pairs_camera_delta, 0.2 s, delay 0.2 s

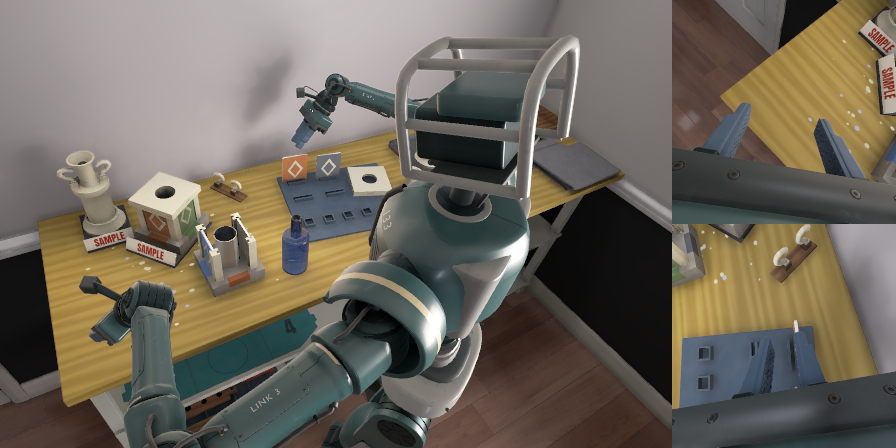R -118 -255 1374, -59 72 35, -44 -66 61, 23. L -441 190 875, -65 30 70, 44 -61 66, 70. Base. Camera 968, 9 -71 -70

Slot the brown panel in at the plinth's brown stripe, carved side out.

R: position x=+3 y=+11 z=+35 rotation rx=-0.7 ry=+2.2 rz=+3.6 | L: position x=+0 y=+0 z=+0
